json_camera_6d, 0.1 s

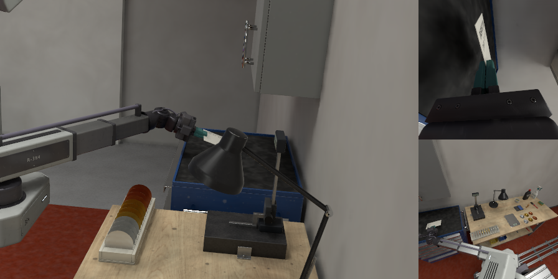R -22 -20 2141, 92 36 14, 38 -88 -27, 0. Base. Camera 794, 8 -95 -30
{"arm": {"position": [-0.022, -0.020, 2.141], "rotation": [-0.029, -0.302, 0.953, 0.383, -0.884, -0.268], "gripper": 0.000}, "base": [0.000, 0.000, 0.000]}

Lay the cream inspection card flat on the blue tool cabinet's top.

{"arm": {"position": [-0.002, -0.015, 2.148], "rotation": [-0.012, -0.303, 0.953, 0.412, -0.870, -0.271], "gripper": 0.000}, "base": [0.000, 0.000, 0.000]}
